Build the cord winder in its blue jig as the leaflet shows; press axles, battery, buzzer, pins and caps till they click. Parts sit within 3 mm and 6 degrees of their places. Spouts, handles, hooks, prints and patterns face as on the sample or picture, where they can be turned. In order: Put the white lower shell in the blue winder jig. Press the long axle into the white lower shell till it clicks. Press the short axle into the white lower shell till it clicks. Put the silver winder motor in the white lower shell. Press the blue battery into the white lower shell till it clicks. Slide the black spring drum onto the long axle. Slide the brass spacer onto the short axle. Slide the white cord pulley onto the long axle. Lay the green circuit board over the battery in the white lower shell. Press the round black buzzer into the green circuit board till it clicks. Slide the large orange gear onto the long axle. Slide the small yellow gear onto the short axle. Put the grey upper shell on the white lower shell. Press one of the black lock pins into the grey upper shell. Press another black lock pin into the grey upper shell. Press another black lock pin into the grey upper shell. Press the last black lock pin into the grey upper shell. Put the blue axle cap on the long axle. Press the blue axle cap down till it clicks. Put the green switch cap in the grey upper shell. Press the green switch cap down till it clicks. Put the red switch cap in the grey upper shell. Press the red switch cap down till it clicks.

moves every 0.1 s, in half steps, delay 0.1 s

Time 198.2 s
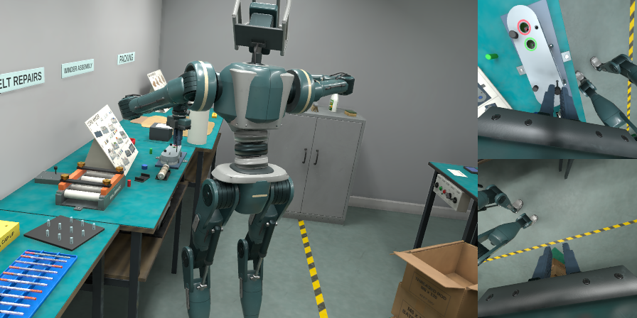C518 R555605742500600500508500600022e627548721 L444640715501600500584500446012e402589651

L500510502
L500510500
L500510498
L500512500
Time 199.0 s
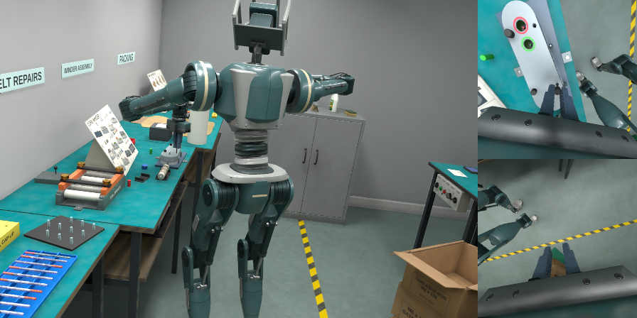C518 R555605742500600500508500600022e627548721 L444644715501600500584500446012e403591651

L500512500
L500514500
L498514500
L498512500
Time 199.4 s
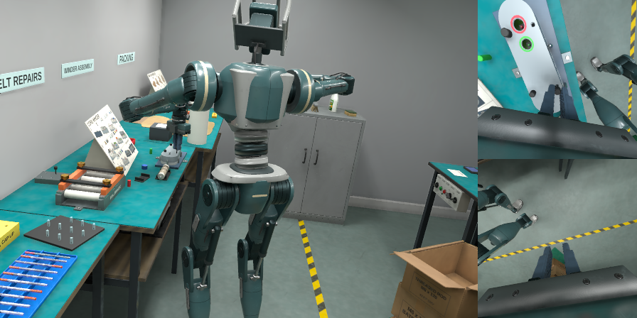C518 R555605742500600501508499600022e627548721 L444646715501600500584499446012e403591651

L498514500
L498518500
L498520500
L498522500
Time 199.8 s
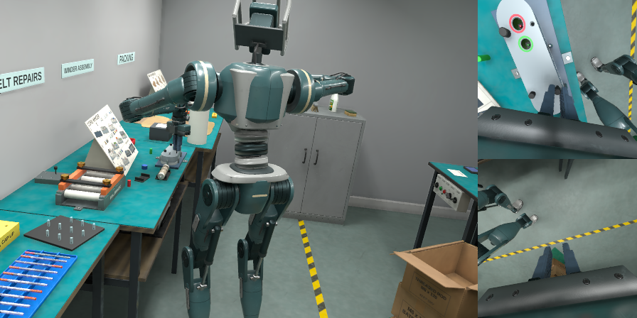C518 R555605742500600501508499600022e627548721 L444647715501600500584499446012e404592651

L498522500
L498520500
L498520500
L498522500
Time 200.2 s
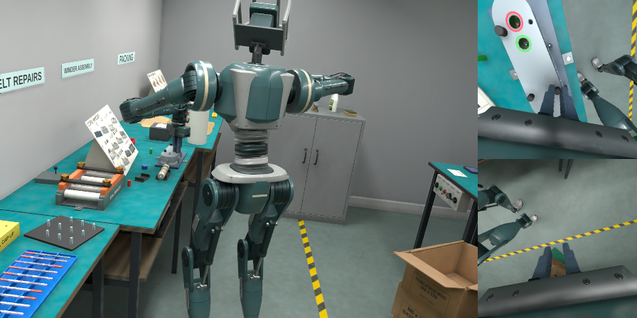C518 R555605742500600501508499600022e627548721 L444650715501600500584499446012e404593650

L498520500
hold
L499516498500500502500
hold
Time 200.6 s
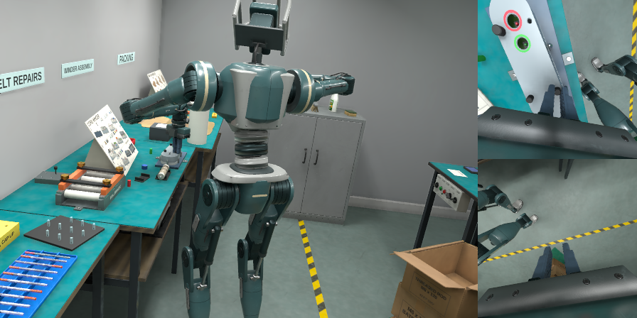C518 R555605742500600501508499600022e627548721 L444651715501600501584500446012e404593650

hold
L498508500
L500502500500500500510
L500500500
hold
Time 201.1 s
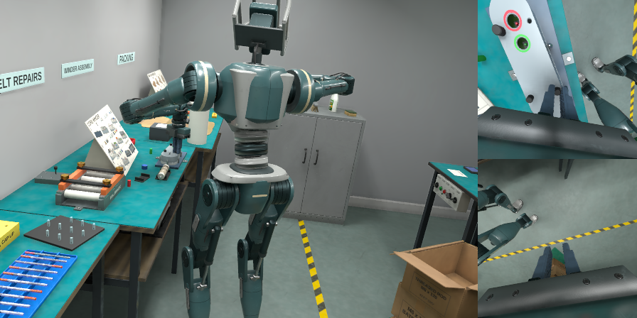C518 R555605742500600500508500600022e627549721 L444651715500600501584500446013e404593650

hold
L500496500
L500480500
L496462499498500500505
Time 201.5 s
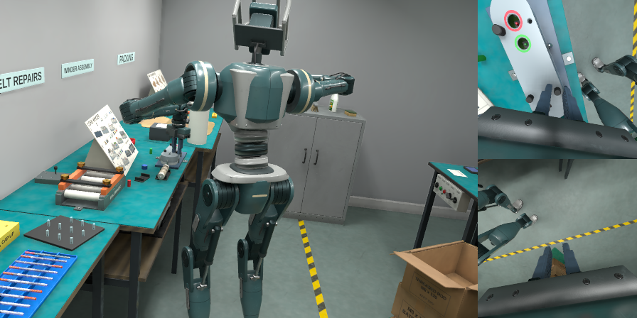C518 R555605742500600501508500600022e627548721 L444651715500600501584500446022e404593650

L482450489
L462448478500502500500
L440446467
L424444457500502500500
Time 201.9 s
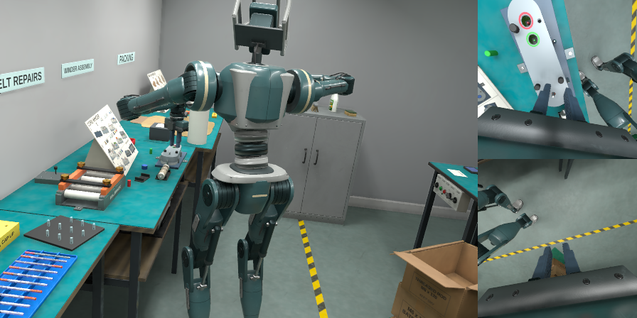C518 R555605742500600500508500600022e627548721 L440641713500600501584500446027e401589648

L417444453498504500500
L415446452
L413448450500504500500
L412450447500504500500
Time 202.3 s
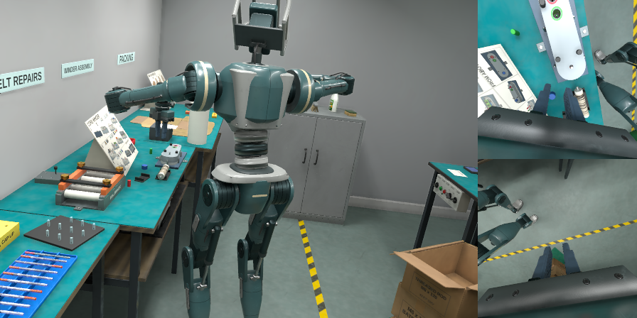C518 R555605742500600500508500600022e627548721 L423629703500600500583500444027e393580634

L412450449
L413450450500502500500
L413450450500504500500
L412452447498504501500
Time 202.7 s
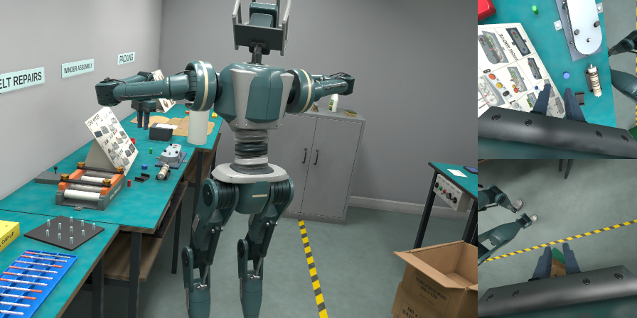C518 R555605742500600500508500600022e627548721 L405619692501600501582500442027e390570618

L410454447498504501500
L412456447500504500500
L412458446
L411460443500504500500
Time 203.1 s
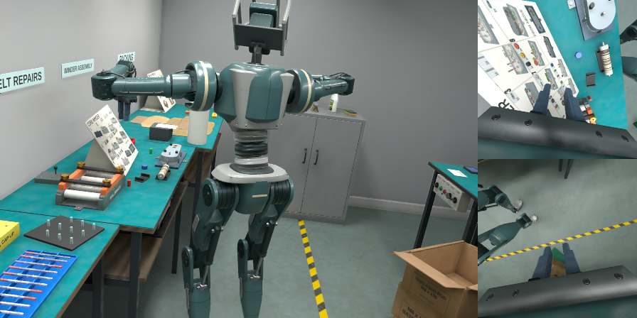C518 R555605742500600500508500600022e627548721 L386609681500600500580500440027e390562606

L409466443
L410474441500504502500
L411484435500504502500
L412498431
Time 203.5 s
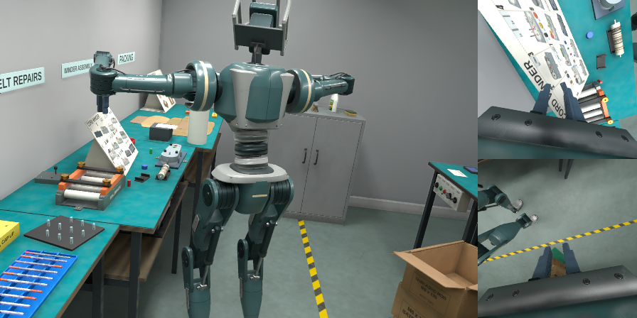C518 R555605742500600500508500600022e627548721 L367601668500600501578500438027e392558598

L419520429500504500500
L427542430
L441562432498504501500
L454576435
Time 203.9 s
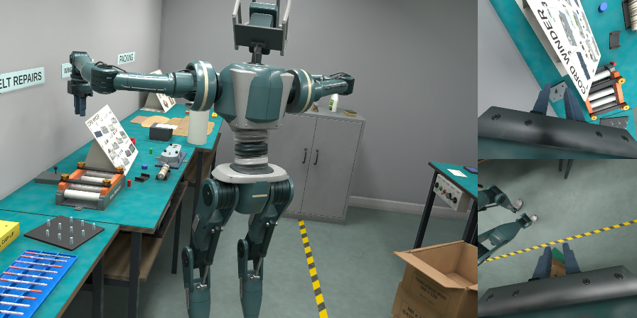C518 R555605742500600500508500600022e627548721 L350605653501600501577500436027e394555592

L465586440500502502500
L471592443502502500500
L476596449
L479598452500502500500
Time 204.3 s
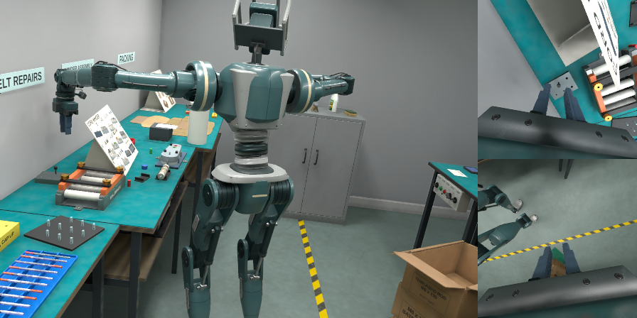C518 R555605742500600500508500600022e628548721 L341623640500600500575500434027e395553589

L484596457
L488590464
L491570477
L497548489
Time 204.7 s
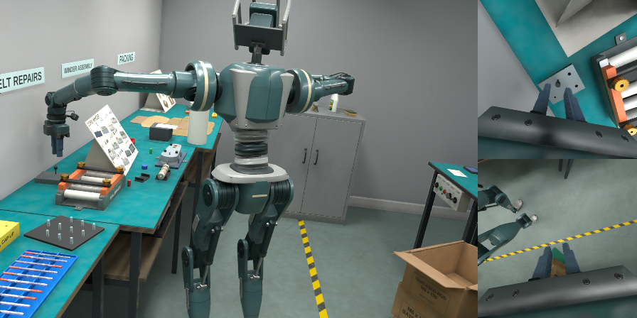C518 R555605742500600500508500600022e627548721 L338643631501600500575500433027e394557592

L499524496
hold
L500500500
hold
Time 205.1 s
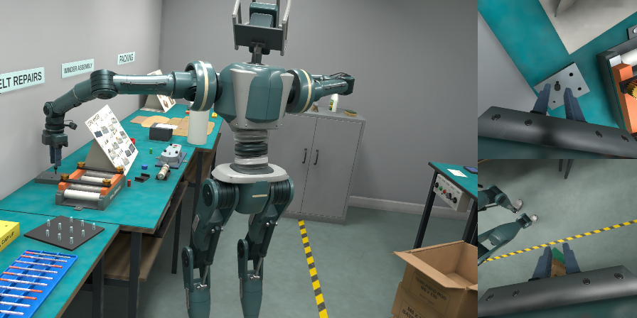C518 R555605742500600501508500600022e627548721 L337650629501600500575500433027e393559593

L500502500
L500508500
L500518500
L498520500
L498518500
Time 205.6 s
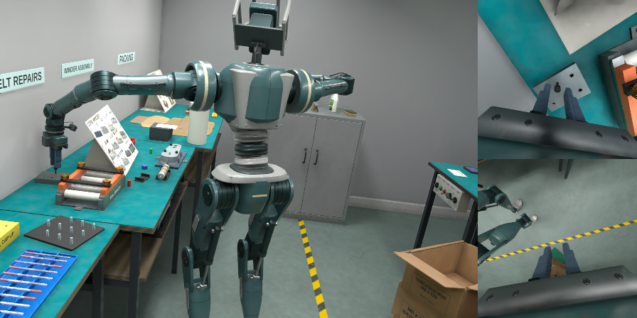C518 R555605742500600500508500600022e627548721 L337652629501600500575500433027e393560594

L500510500
L500504500500502502500
hold
L500500500500500500482
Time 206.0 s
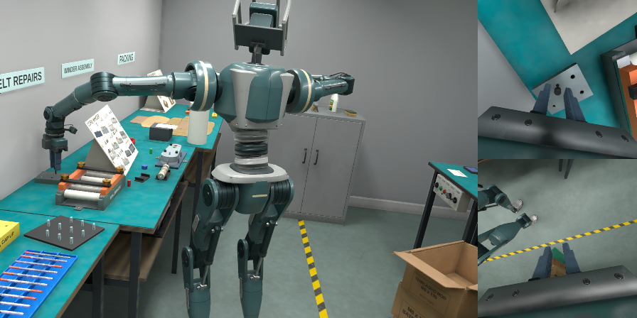C518 R555605742500600501508500600022e627548721 L337654629500600500574500433027e393562595

hold
hold
hold
L500498502500500500495
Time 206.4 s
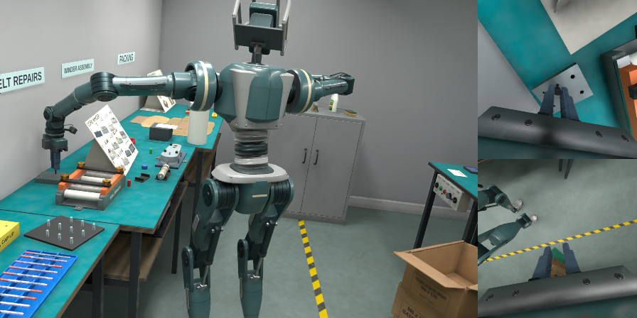C518 R555605742500600500508500600022e627548721 L337654629500600500574500433012e393562595

hold
L500500500
L500500500500500500504
hold
L500500500
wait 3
L500480500
L500460502
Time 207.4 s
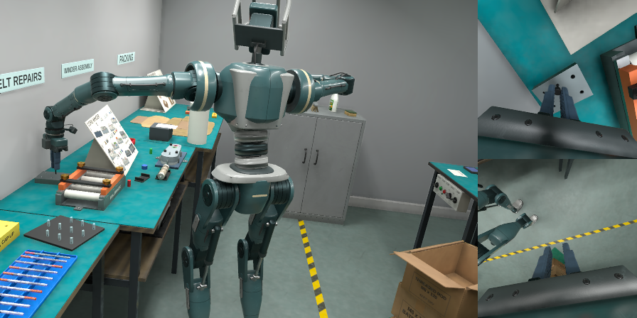C518 R555605742500600500508500600022e627548721 L337654629500600500574500433012e393562595

L502446507
L506442516
L507428529
L512414542500498500500
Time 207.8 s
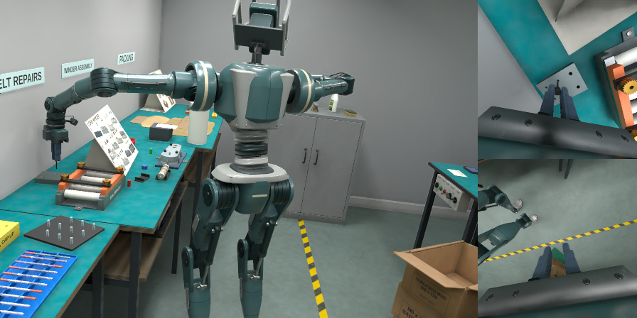C518 R555605742500600501508499600022e627548721 L338644631500600500574500433012e394557592

L516408551
L519410556500496498500
L520412561
L522414563500498500500
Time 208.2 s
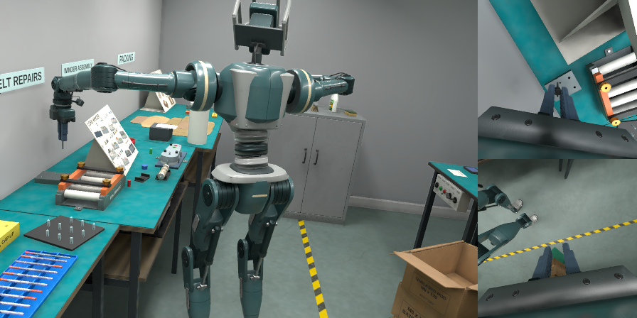C518 R555605742500600501508499600022e627548721 L341625641500600500575500434012e395554591

L524414563500498500500
L527418566500496500500
L532424570e485514546
Re500494498 L538430573500498500500e485510552
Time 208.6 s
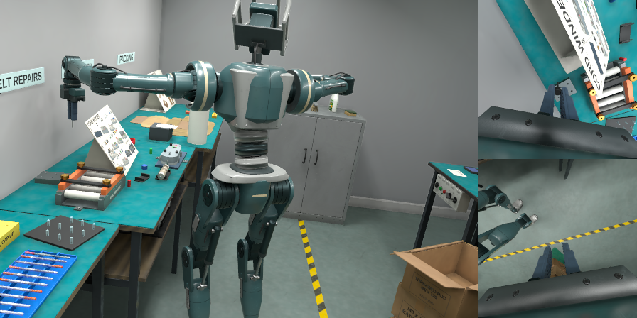C518 R555605742500600501508499600022e627548721 L345606655500600500577500436012e393557596

L545440575500498500500e484508556
L555452579500496500500
L564468582
L571484581500496498500
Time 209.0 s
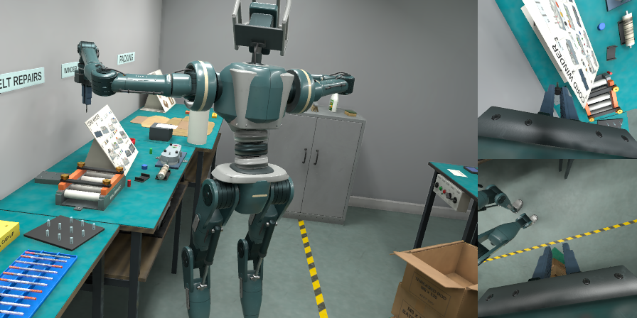C518 R555605742500600501508499600022e627548721 L355593671499600500578501438012e390559607

L575502578
L578514575500496500500
L579524571
L580530569500498498500
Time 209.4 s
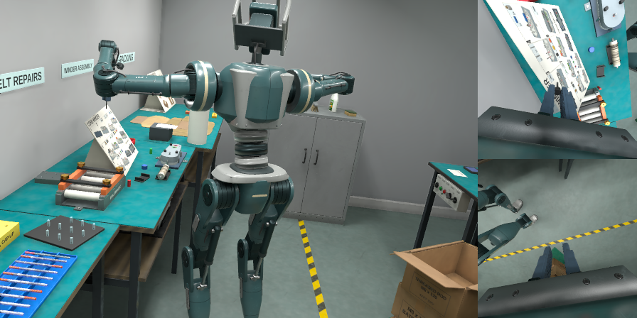C518 R555605742500600501508499600022e627548721 L371592688500600500580500440012e388562619

L580534567500498498500e503510546
L579538565e505504548
L579540563500498500500
L580542561500496500500
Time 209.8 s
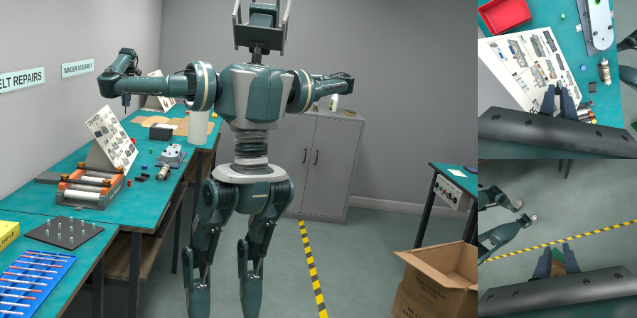C518 R555605742500600500508500600022e627548721 L387599702500600500581500441012e389565629

L580546561
L580546561502498499500
L578546558
L578546558500498500500
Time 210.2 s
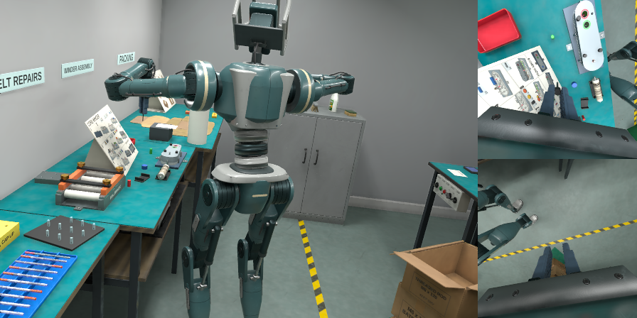C518 R555605742500600501508500600022e627548721 L405608715500600500582500443012e392570642

L580548559500496500500
L580548559
L578548558
L576550558500498500500
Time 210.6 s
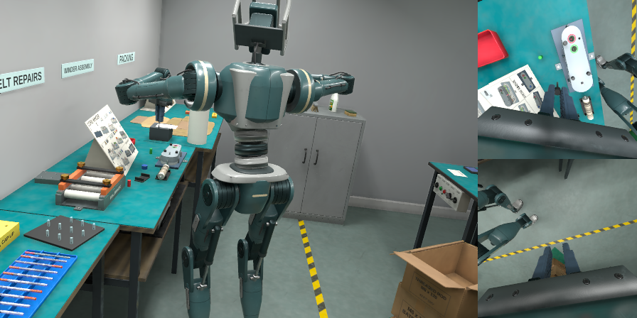C518 R555605742500600501508499600022e627548721 L421619728500600500583500444012e399576656

L577554556
L573556553502498500500
L561554544502498500500
L544552531
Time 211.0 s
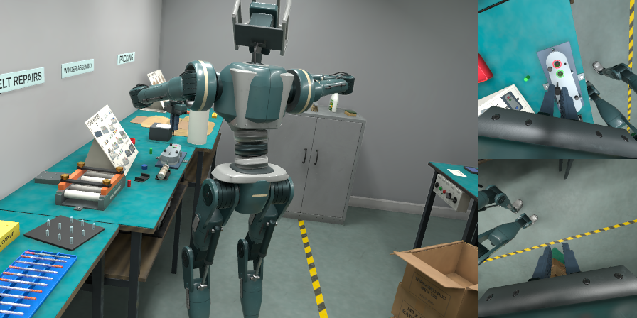C518 R555605742500600501508499600022e627548721 L438630740500600500584500445012e410581670

L523544516
L509536506
L502520500
hold
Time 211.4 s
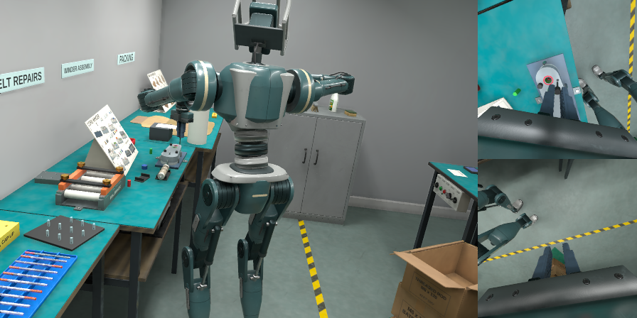C518 R555605742500600501508499600022e627548721 L444639744500600500584500446012e416584674

L498500500
hold
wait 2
L500502500500498500490
L500506500
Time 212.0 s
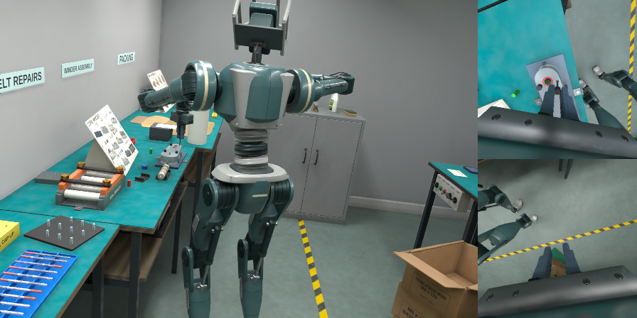C518 R555605742500600500508500600022e627548721 L444640744500600500584500446012e416585673

L500510500500500500500
L500512500
L500512500
L500512500
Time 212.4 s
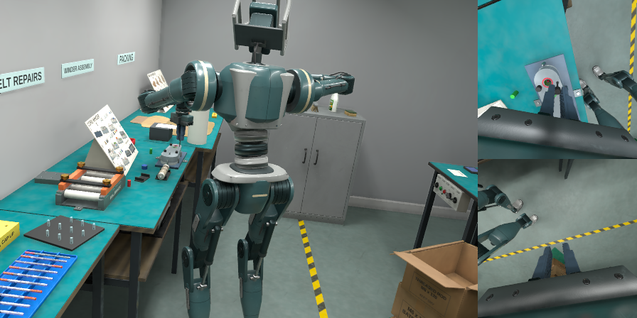C518 R555605742500600500508500600022e627548721 L444642744500600500584500446012e416586673

L500512500
L500512500
L500510500
L500512500
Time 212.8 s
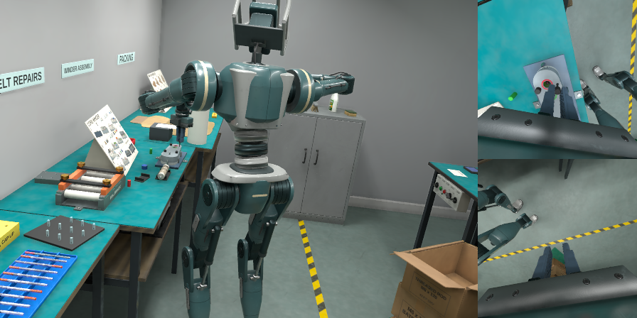C518 R555605742500600501508499600022e627548721 L444645744500600500584500446012e417586673

L500516500
L500516500
L500516500
L500516500
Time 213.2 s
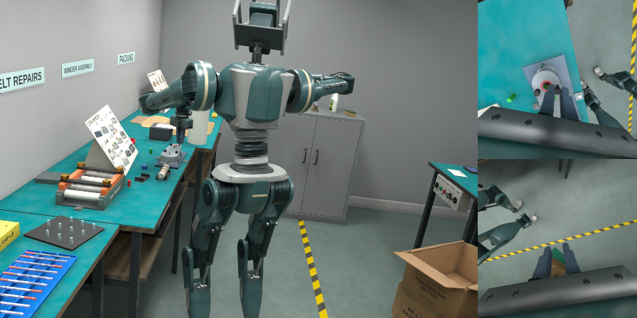C518 R555605742500600501508499600022e627548721 L444646744500600500584500446012e417587673

L500520498
L499524498
L499526498
L499526498
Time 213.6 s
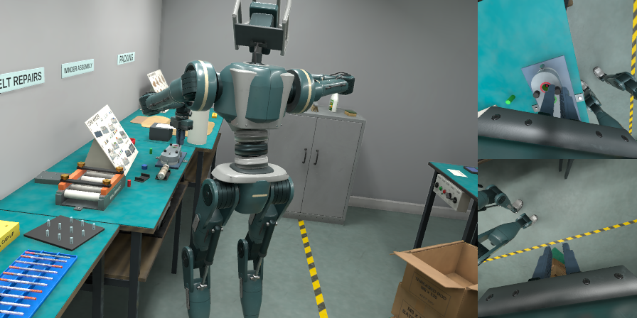C518 R555605742500600501508499600022e627548721 L444648744501600501584500446012e418588673

L499526498
L499526496
L499522496
hold
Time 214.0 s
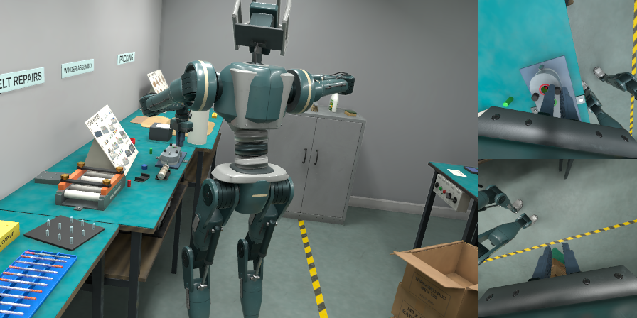C518 R555605742500600501508499600022e627548721 L444650744500600501584500446012e418589673

hold
L499510498
L500502498500500500510
L500500498
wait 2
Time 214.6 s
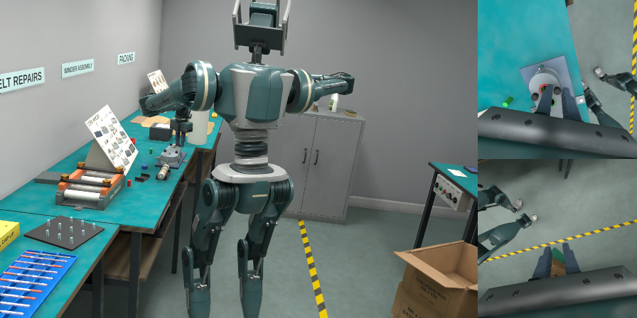C518 R555605742500600500508500600022e627548721 L444650744500600501584500446022e418589673

L500496500
L498484500
L496470493498500500518
L488470474
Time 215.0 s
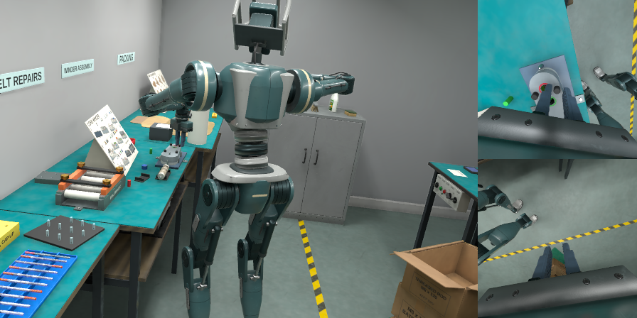C518 R555605742500600500508500600022e627548721 L444649744500600501584500446022e417588673

L478480454498498500500
L467488432
L458488418500498500500
L456488411500496500500
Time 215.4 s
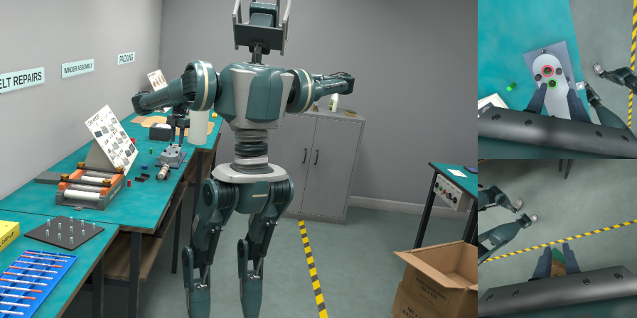C518 R555605742500600500508500600022e627548721 L440644735501600500585500447040e410587665

L455490408
L455494408498496500500
L455496408
L455502408500496500500
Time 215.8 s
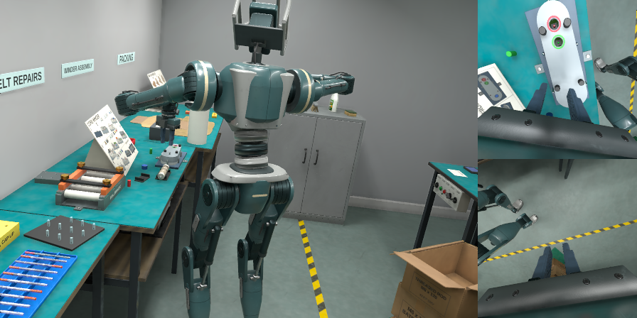C518 R555605742500600500508500600022e627548721 L430642716500600501586500449040e398585647

L454512410
L453526414498496500500
L454538421498496500500
L459550432498496500500
